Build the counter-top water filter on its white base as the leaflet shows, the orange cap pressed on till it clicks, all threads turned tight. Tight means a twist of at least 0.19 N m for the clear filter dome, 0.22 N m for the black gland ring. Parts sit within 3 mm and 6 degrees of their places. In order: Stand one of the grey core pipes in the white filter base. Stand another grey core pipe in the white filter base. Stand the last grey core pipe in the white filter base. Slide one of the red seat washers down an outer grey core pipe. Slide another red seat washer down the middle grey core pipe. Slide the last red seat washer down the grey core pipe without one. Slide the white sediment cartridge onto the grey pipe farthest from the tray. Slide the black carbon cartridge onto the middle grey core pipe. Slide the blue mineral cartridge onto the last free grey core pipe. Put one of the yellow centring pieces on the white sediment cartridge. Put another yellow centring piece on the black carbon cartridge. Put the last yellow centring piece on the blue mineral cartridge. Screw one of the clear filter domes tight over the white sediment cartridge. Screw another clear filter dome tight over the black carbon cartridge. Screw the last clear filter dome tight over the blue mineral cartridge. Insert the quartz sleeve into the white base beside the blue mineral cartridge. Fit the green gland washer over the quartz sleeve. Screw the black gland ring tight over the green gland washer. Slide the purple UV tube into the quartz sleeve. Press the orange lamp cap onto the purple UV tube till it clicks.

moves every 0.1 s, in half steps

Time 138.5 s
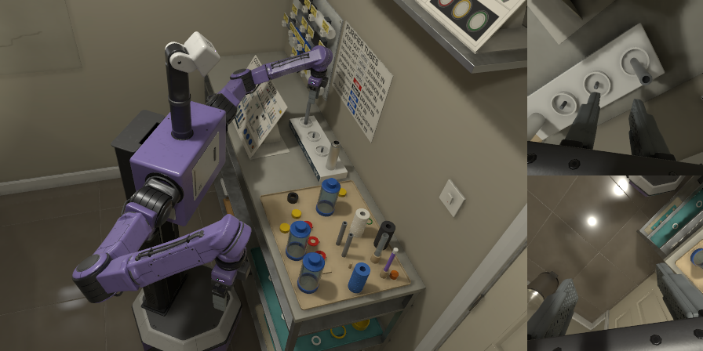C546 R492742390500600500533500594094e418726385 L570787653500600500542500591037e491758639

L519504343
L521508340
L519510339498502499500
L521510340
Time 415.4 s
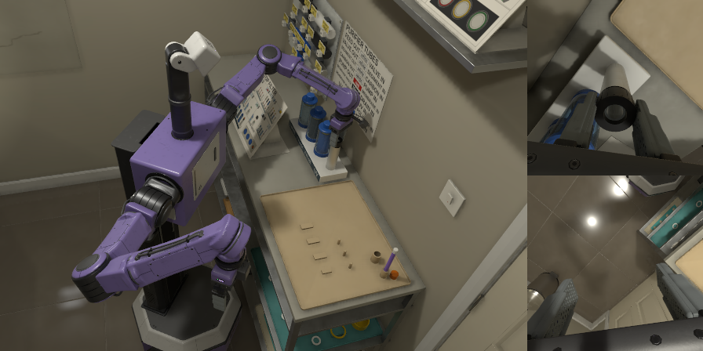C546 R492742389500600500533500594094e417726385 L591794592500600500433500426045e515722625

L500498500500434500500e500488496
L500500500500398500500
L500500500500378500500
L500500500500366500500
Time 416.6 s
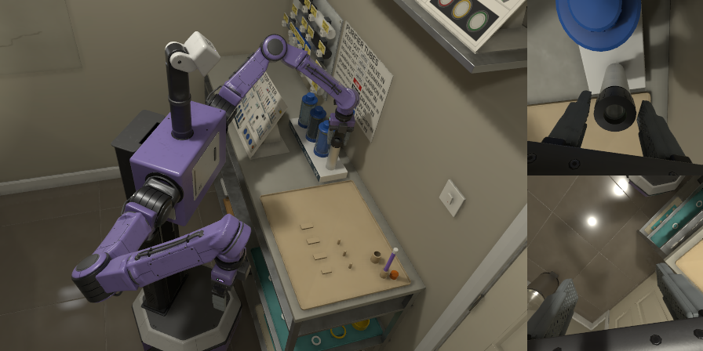C546 R492742389500600500533500594094e417726385 L591794592500600500600500509056e517702609

L499500502500362500500
L500500500500362500500e511468442
L500500500499362502500
L500500500499362502500
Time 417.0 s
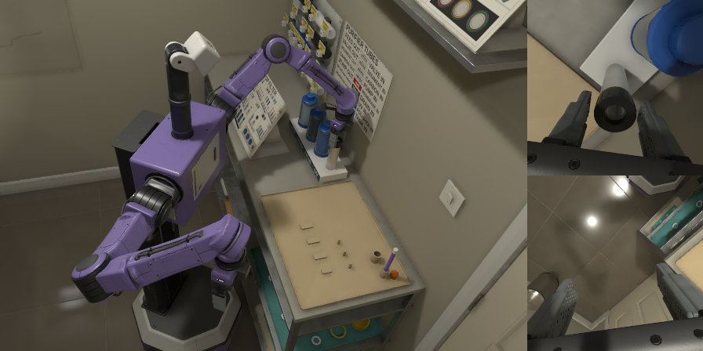C546 R491742389500600500533500594094e417725385 L591794592500600500557500582056e519695598

L500498500500364500500
L500498500500364500500
L500498500500362500500
L500500500500362500500
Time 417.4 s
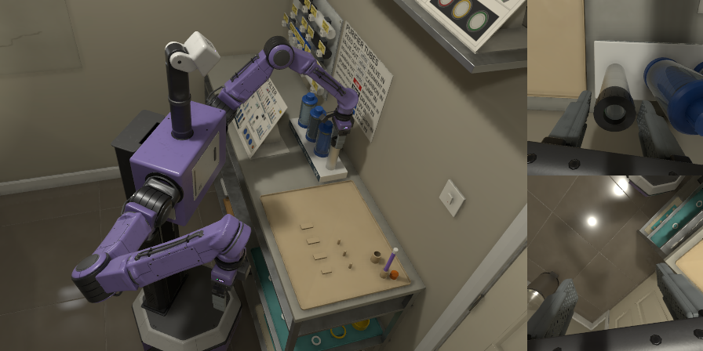C546 R491742389500600500533500594094e417725385 L591794592500600500473500596056e521692586

L500500500500362500500
L500500500500362500500
L500500500500362500500
L500500500500364500500
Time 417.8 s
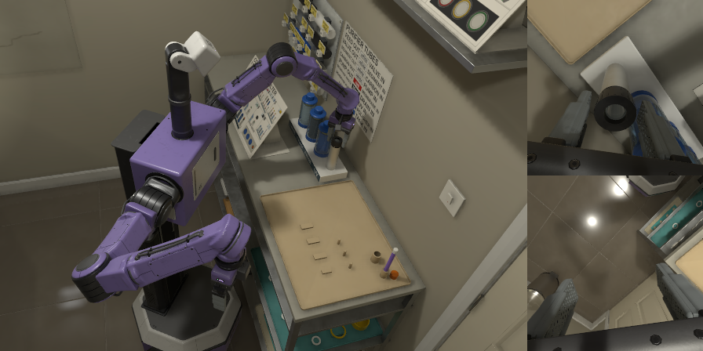C546 R492742389500600500533500594094e417725385 L591794592500600500409500541056e524691574

L499500502500364500500
L499500502500362500500
L500500500500364500500
L500500500500380500500
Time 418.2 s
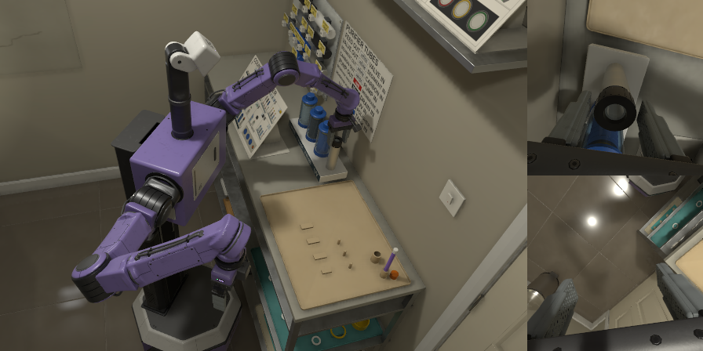C546 R492742389500600500533500594094e417725385 L591794592500600500409500458056e526694564

L500500500500402500500
L500500500500440500500
L500500500500478500460
L500500500500524500460
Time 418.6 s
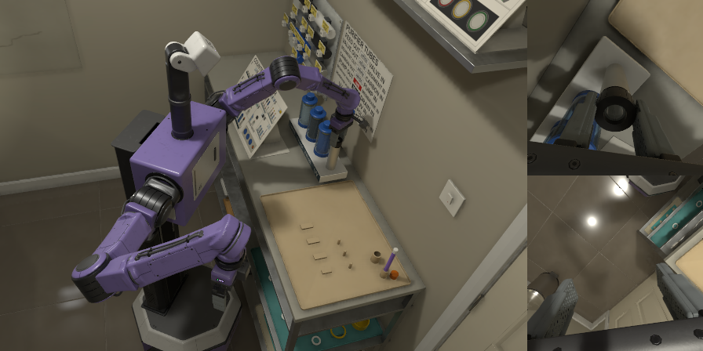C546 R492742389500600500533500594094e417725385 L591794592500600500429500430043e527695560

L499500502500562500460
L499500502500596500490
L499500502500618500490
L499500502500628500490
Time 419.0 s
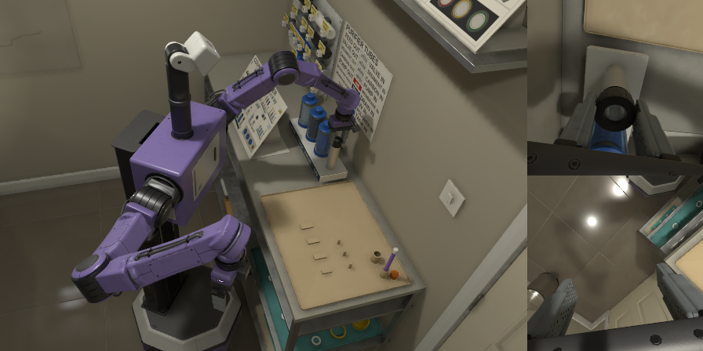C546 R491742389500600500534500594094e417726385 L591794592500600500401500483043e526693565

L499500502498630499500
L499500502498630499500
L500500500498632499500
L500500500500632500500
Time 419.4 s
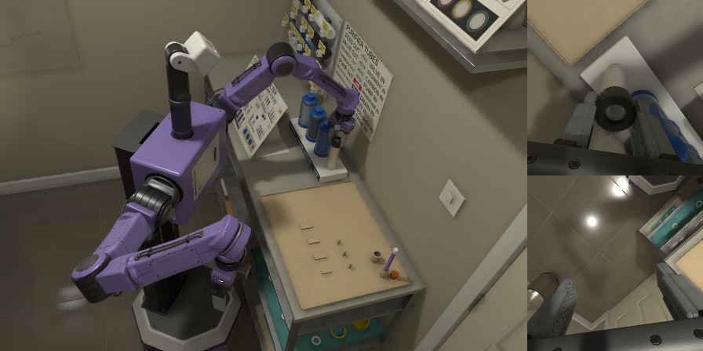C546 R491742389500600500534500594094e417726385 L591794592500600500421500562043e524691574

L500500500500632500500
L500500500500630500500
L500500500500630500500e487508568
L500500500499630502500
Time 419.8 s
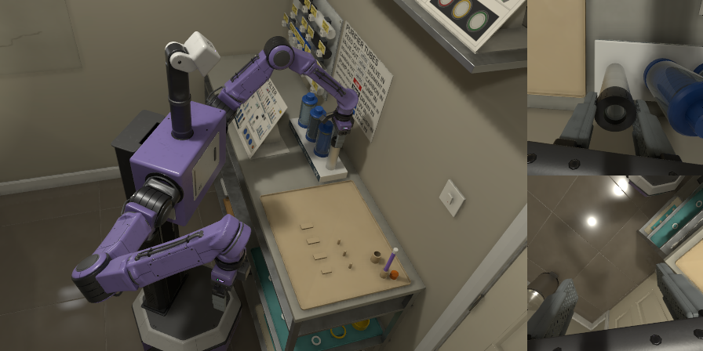C546 R492742389500600500533500594094e417726385 L591794592500600500482500598043e521692585

L500500500499630502500
L500500500500630500500
L500500500498630499500
L500500500498630499500
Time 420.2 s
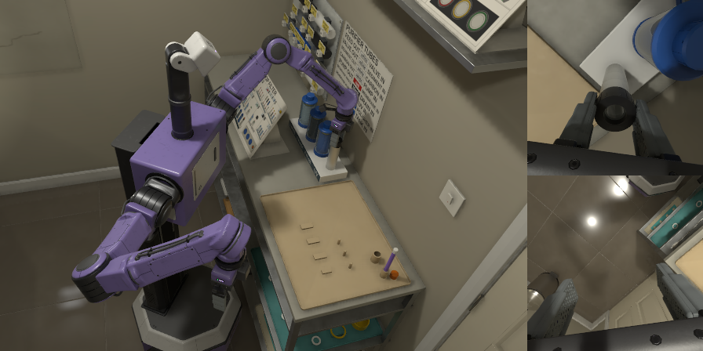C546 R492742389500600500533500594094e417726385 L591794592500600500568500573043e519695597

L500500500498632499500
L500500500499632502500
L500500500500630500500e490540561
L500500500500630500500
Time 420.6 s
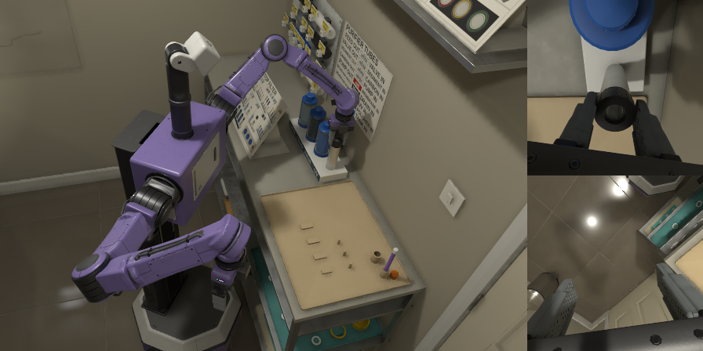C546 R492742389500600500533500594094e417726385 L591794592500600501600500499043e518700607

L500500500499630502500
L500500500499630502500
L500500500499630502500
L500500500500630500500e493550543
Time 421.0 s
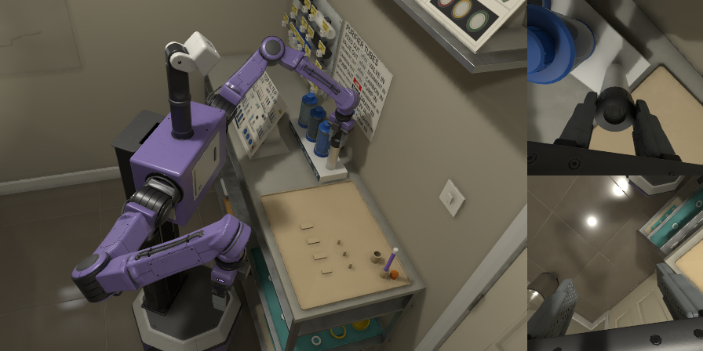C546 R492742389500600500533500594094e417726385 L591794592500600500567500426043e516708616

L500500500500628500500
L500500500500616500500
L500500500500600500500
L500500500500578500500
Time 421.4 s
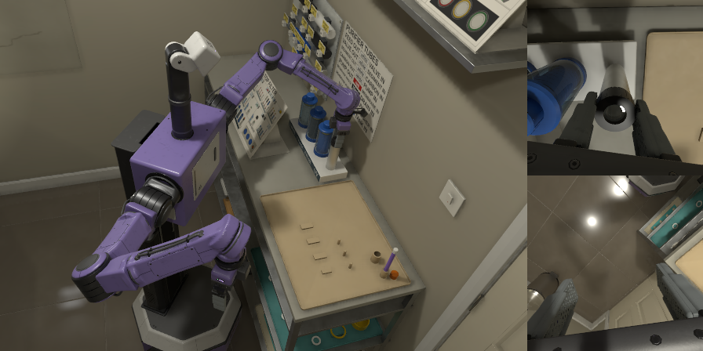C546 R492742389500600500533500594094e417726385 L591794592500600500502500400043e516716622

L500498500500560500500
L500498500500550500500
L500498500500546500500
L500498500500532500500
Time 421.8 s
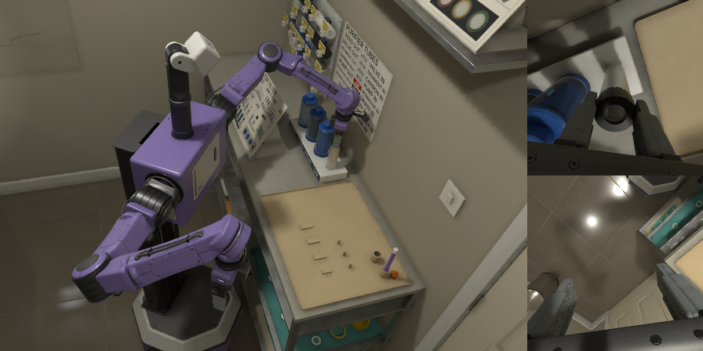C546 R492742389500600500533500594094e417726385 L591794592500600500472500404044e515719623

L499498502500518500500
L497498501
hold
hold
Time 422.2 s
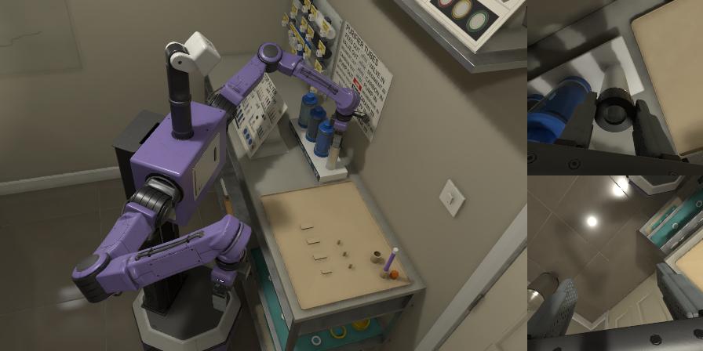C546 R492742389500600500534500594094e417726385 L591794592500600500469500405044e515719624

L497498501500502500517
hold
hold
hold
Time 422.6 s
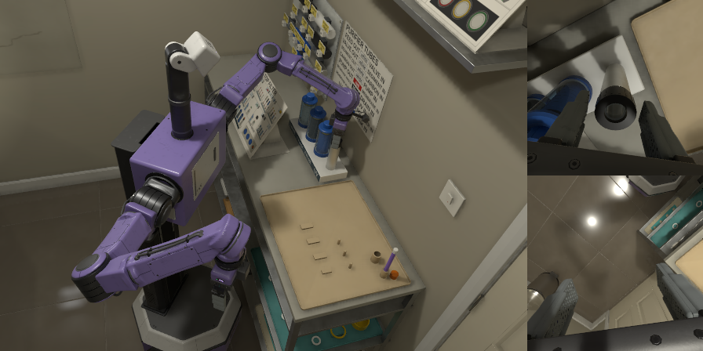C546 R491742389500600500533500594094e417726385 L591794592500600500468500405061e515719624

L500490500
L500468500e495496502
L497444501500498500500e490488503
L494430500500492500500e487482501
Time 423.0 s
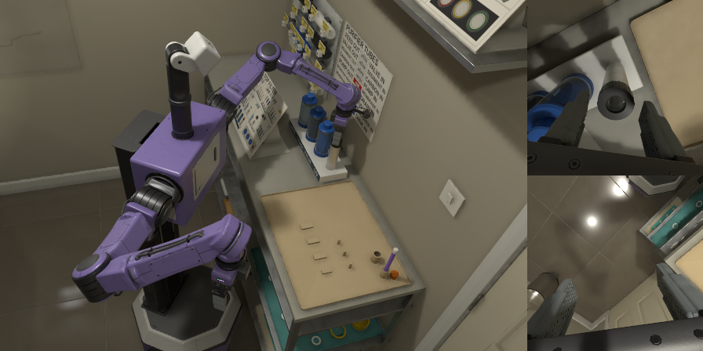C546 R492742389500600500533500594094e417726385 L591788592500600500469500405061e514719624

L485438500500486500494
L478460502500476500500
L478484502502476501500
hold
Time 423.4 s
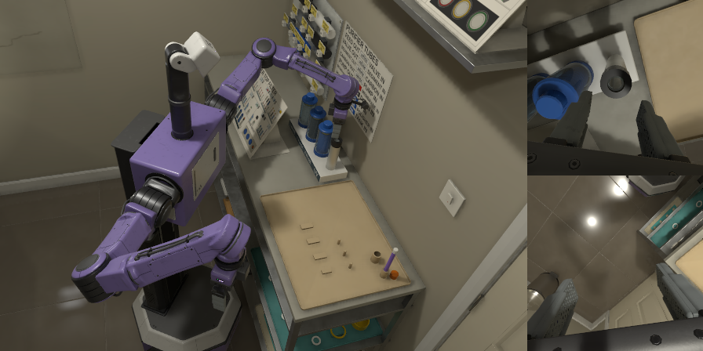C546 R491742389500600500533500594094e417726385 L587781592501600500481501402055e510716626

hold
hold
L500500500
hold
hold
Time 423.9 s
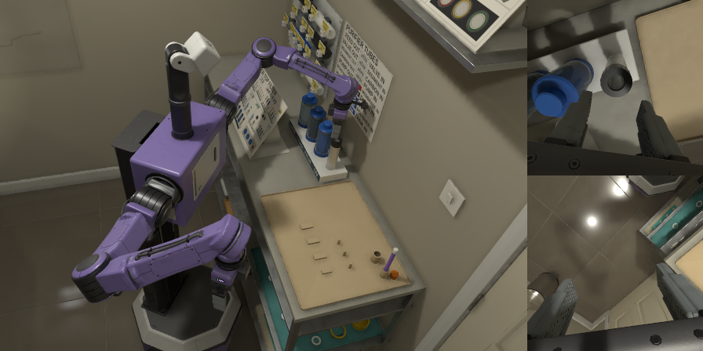C546 R492742389500600500533500594094e417726385 L587781592500600501482501402055e510716626

B500500497
B500500489
B500500478
R499500497 B500500465
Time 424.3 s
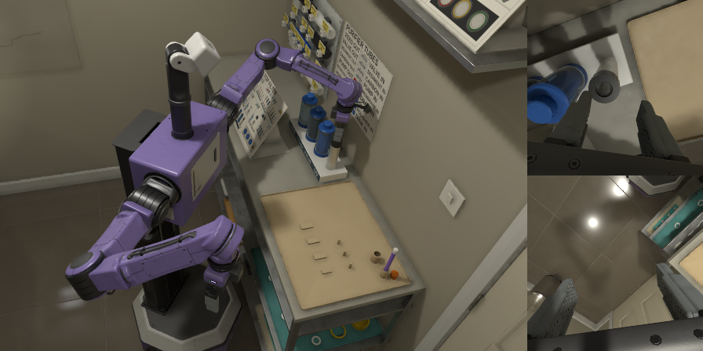C546 R488742388500600500536500593094e413726385 L589781588500600501479501402055e513716623

R497500497 L500498496 B500500454
B500500444
R496500499 B500500437
L500500498 B500500430
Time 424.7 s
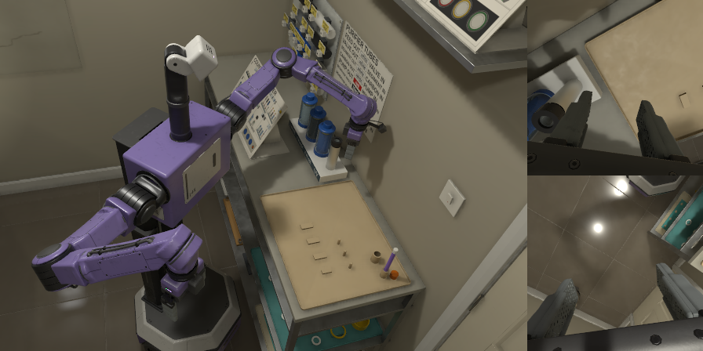C546 R463742381500600500553500585094e393726391 L599781559500600501462501408055e529716610

R498500500 B500500424
R498500500 B500500421
B500500420
B500500420
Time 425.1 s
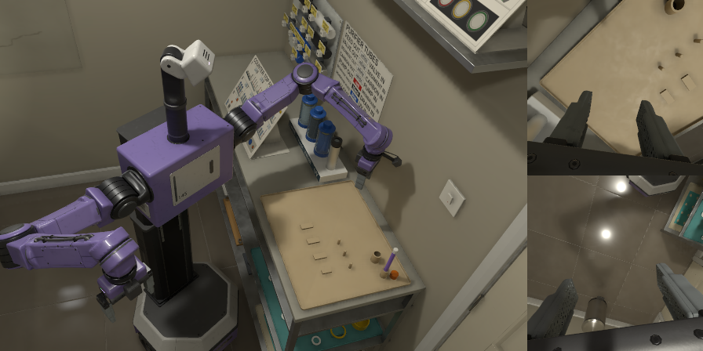C546 R430742378500600500571500571094e365726404 L605781520500600501441501419055e548716586

B500500422
B500500427
B500500433
B500500440
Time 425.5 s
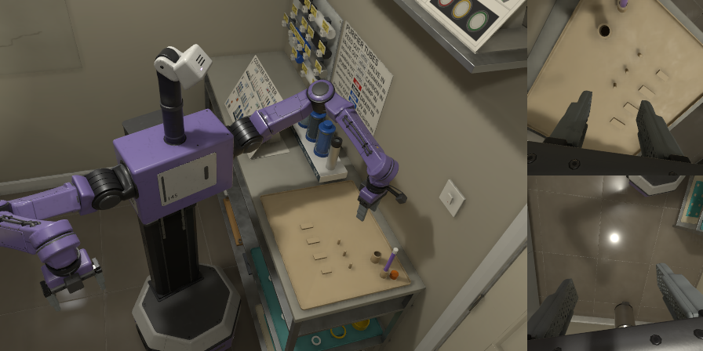C546 R404742382500600500583500556094e342726422 L602781488501600501427501431055e560715560

B500500449
L501500502 B500500459
R503500501 B500500470
L501500504 B500500482
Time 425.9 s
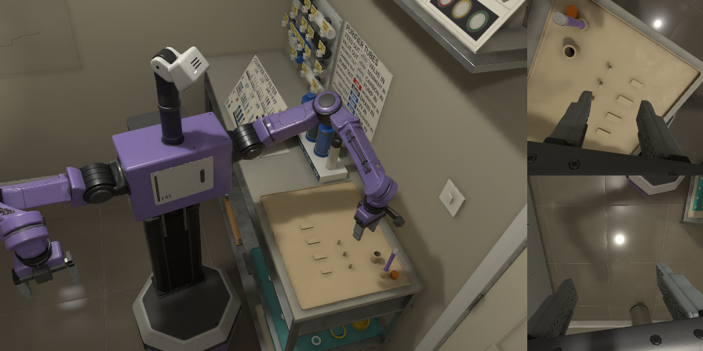C546 R386742387500600500590500544094e331726435 L596781466501600501419501442055e564716544

R504498500
R504498499 L501500504
hold
hold
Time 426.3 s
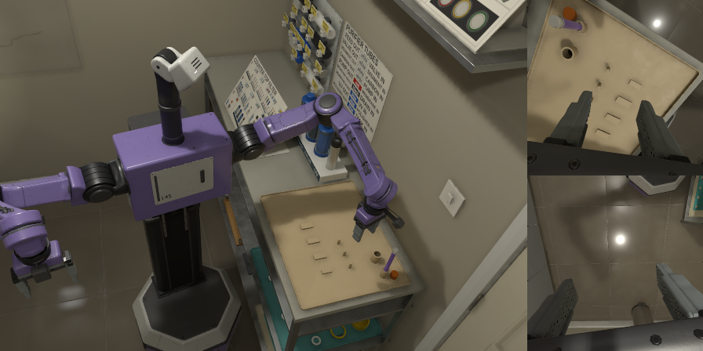C546 R386742387500600500590500544094e330725436 L596781466501600500418501442055e565716543

hold
L523506499500490500500
L553514498500478500482
L591526496500462500500
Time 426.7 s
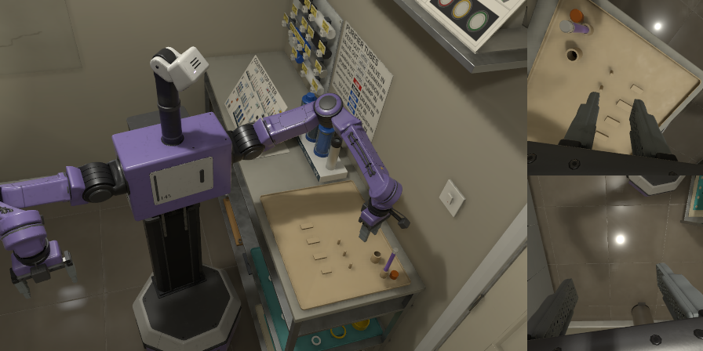C546 R386742387500600500590500544094e330725436 L602782466500600501424501436037e565715541

L615534492500452500500
L624538491498448501500
L615540492498452501500
L582542495499464498500
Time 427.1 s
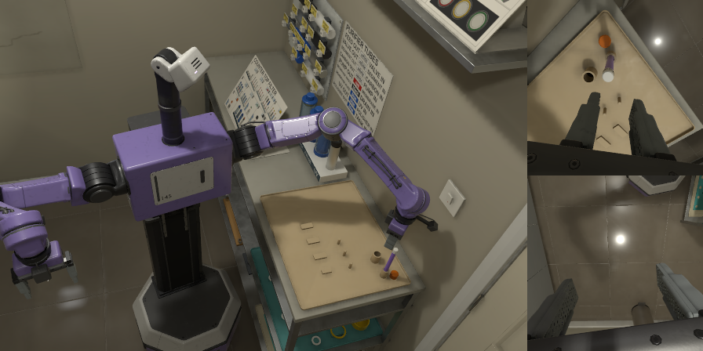C546 R387742387500600500590500544094e330726436 L621788465499600501444500417037e567717526

L549542498499478496500
L522528500499490496500
hold
L503502501
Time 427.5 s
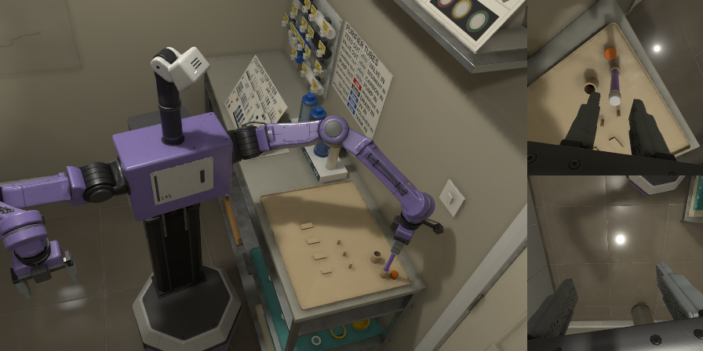C546 R386742387500600500590500544094e330726436 L627794465500600500453500412037e568721521

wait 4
L499500498
hold
hold
hold
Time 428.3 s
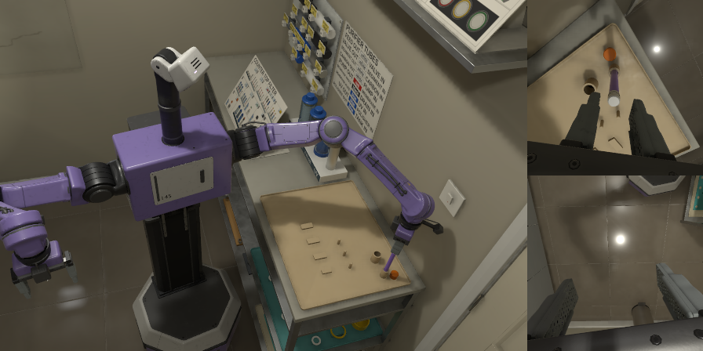C546 R386742387500600500590500544094e330725436 L627794464500600500453500412037e568721521

L500512500
L501524502
L501530502
L501528502
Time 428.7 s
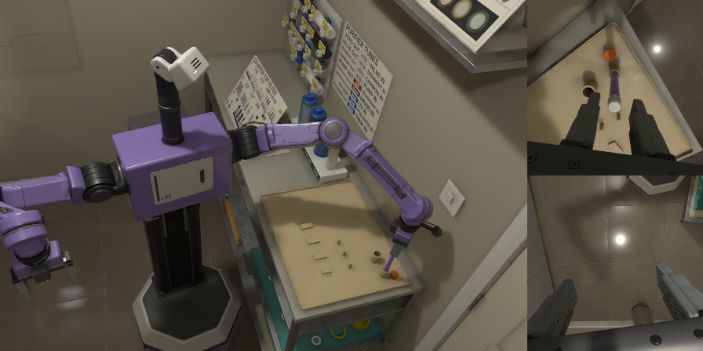C546 R386742387500600500590500544094e330725436 L627798464500600500453500412037e568722520

hold
hold
hold
L500500500500500500464
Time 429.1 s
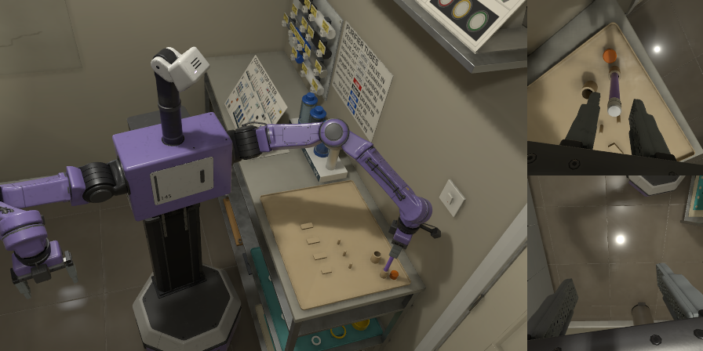C546 R386742387500600500590500544094e330725436 L627799464500600500453500412037e568723520

hold
hold
hold
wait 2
L500476500
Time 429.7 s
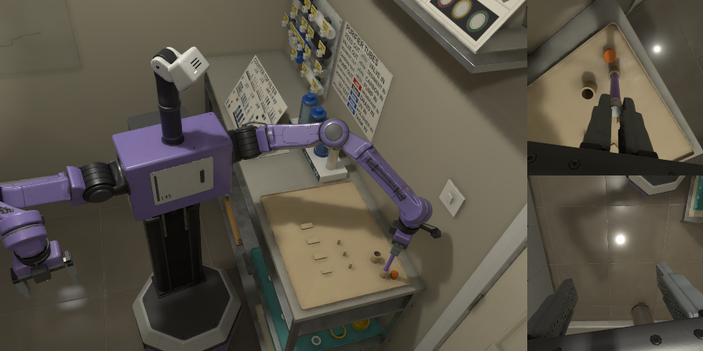C546 R386742387500600500590500544094e330726436 L627799464500600500453500412015e568723520

L500448500
L497416499500496500500
L491398495500488500500
L476384484500464500500
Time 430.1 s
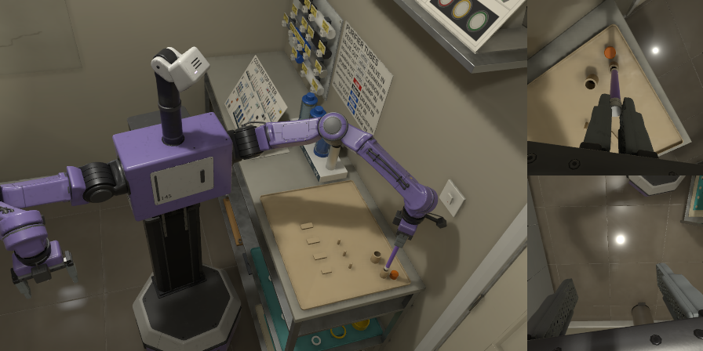C546 R386742387500600500590500544094e330725436 L627784464500600500457500410015e567718521

L460384471501438502500
L447396461501418502500e472444483
L443412454501410502500
L443428454501406502500
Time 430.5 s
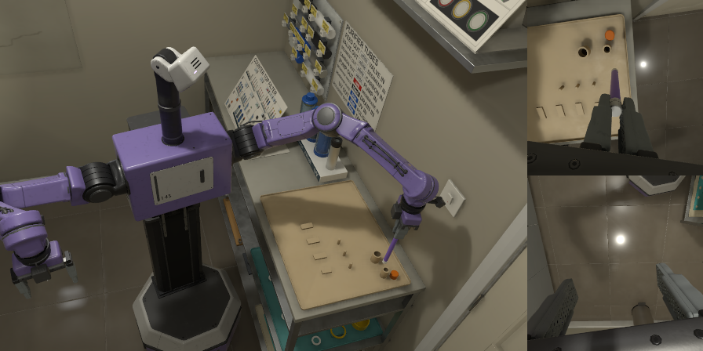C546 R386742387500600500590500544094e330725436 L619768458500600499498499400015e562708519

L443436454501406502500
L443438456501406502500
L442438457500408500500
L441440455500406500500
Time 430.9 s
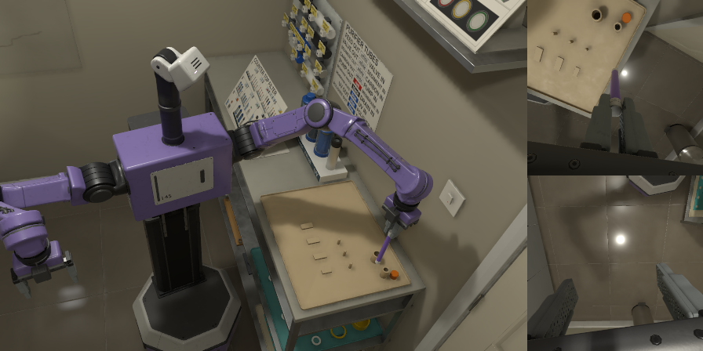C546 R386742387500600500590500544094e330725436 L609756450500600500554500416015e554699513

L443440456500408500500
L446442457501412502500
L452448461501420502500
L459458469501434502500
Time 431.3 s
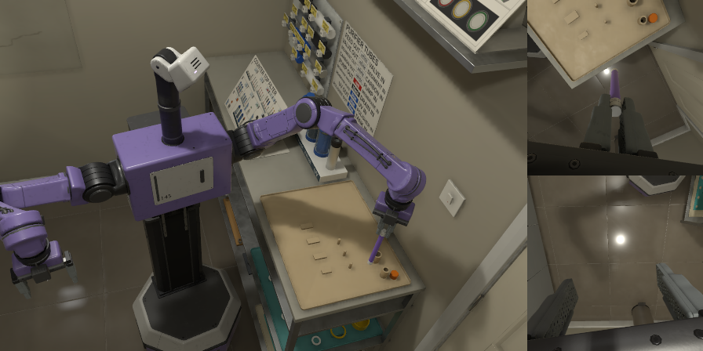C546 R386742387500600500590500544094e330725436 L598745441500600500593500463015e545692506

L471468477500450500500
L482482488500470500500
L493492494
hold
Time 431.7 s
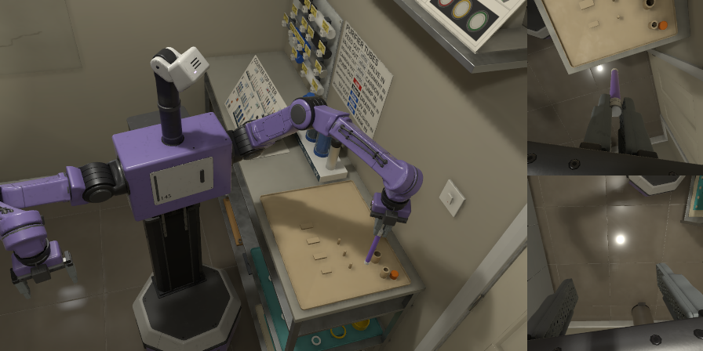C546 R386742387500600500590500544094e330725436 L595741439500600500598500480015e541690503

hold
hold
hold
B500500505
B500500513
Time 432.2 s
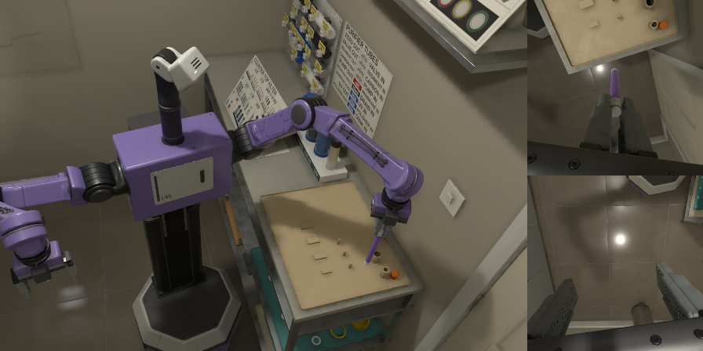C546 R387742387500600500590500544094e330725435 L595741439500600500598500480015e541691504

B500500524
R504498500 L503500503 B500500534
L504500505 B500500544
B500500552
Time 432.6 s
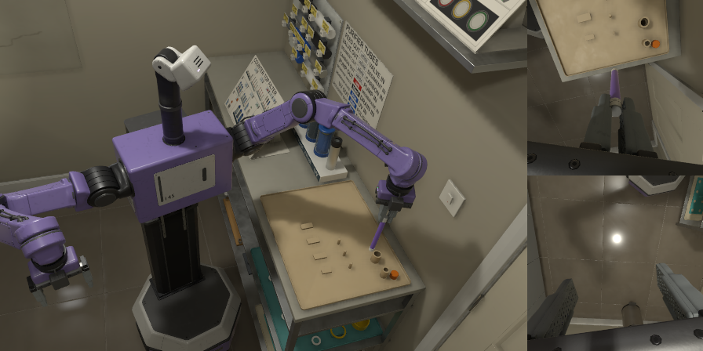C546 R397742383500600500586500551094e338725426 L600741451500600500599500488015e542690514

R502500501 L501500504 B500500560
B500500566
B500500572
L500500502 B500500576
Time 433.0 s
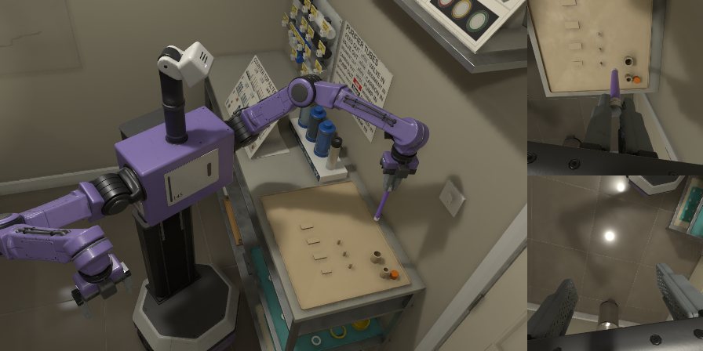C546 R426742378500600500574500568094e358725409 L611741487500600500600500509015e541690534

L502500504 B500500580
B500500582
B500500584
B500500583
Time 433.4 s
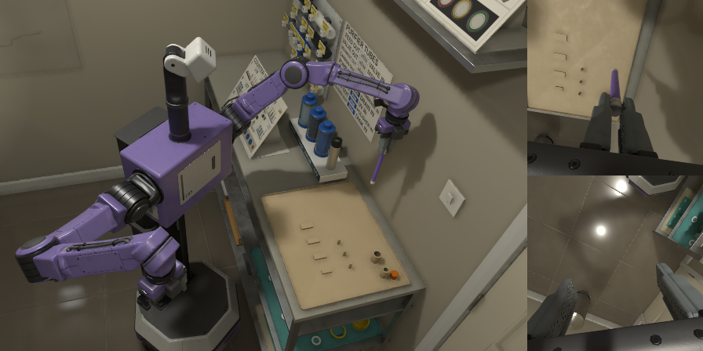C546 R459742380500600500555500583094e386725393 L613742530500600500595500532015e534690559

L498498500 B500500581
R500500500 B500500578
B500500574
B500500569
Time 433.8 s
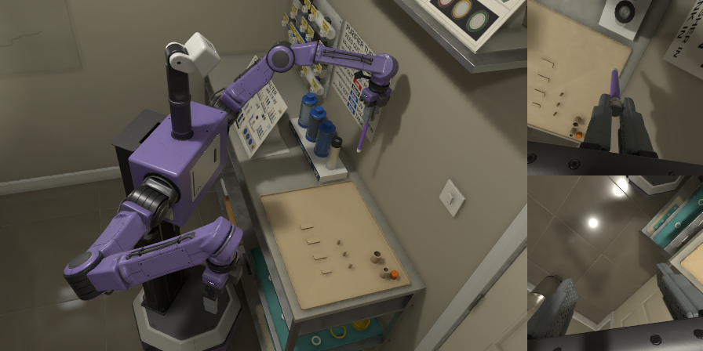C546 R491742389500600500535500594094e416725385 L605741570500600500585500553015e522690580

B500500563
B500500556
L499498497 B500500547
R497500498 B500500538
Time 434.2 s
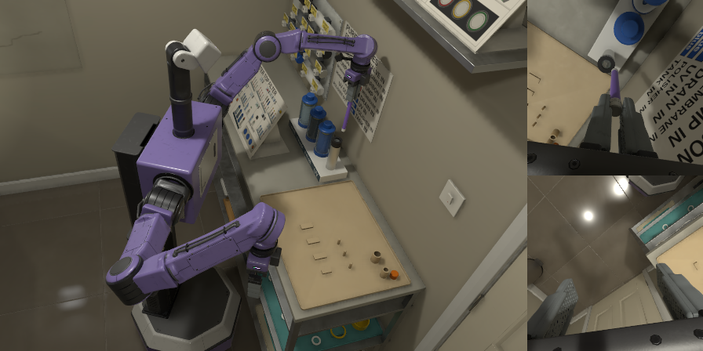C546 R511742400500600500518500598094e438725384 L594741598500600500575500567015e510690594

L500498496 B500500528
B500500519
L501500496
R497500498
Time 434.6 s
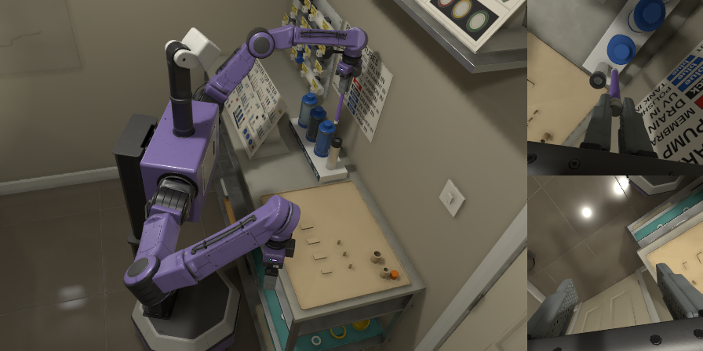C546 R518742405500600500512500599094e447725384 L589741607500600500570500571015e505690598

hold
hold
hold
hold
